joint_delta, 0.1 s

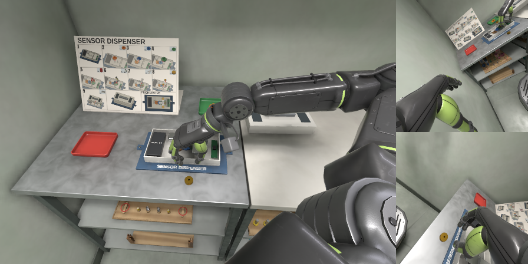R joints 106 79 -115 132 86 -43 0, 364 -219 899, 1 1 -100, 62 79 2, 31, tips 15 24 124, 23 70 125, 6 70 126, -10 41 65, -22 39 59. L joints -18 70 70 121 107 -107 -7, 267 414 1075, 0 0 -100, -85 53 0, 96, tips 15 12 123, 21 -106 124, 4 -106 125, -13 -107 122, -28 -104 102. Torso joints 367. Base. Head -36 45. Camera 86 -47 1338, 57 -41 -71, -59 -81 0

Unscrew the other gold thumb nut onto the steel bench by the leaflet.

R495507515537328455793499t500500500i500500500m500500500r500499501l501499500 B500500500 E501500
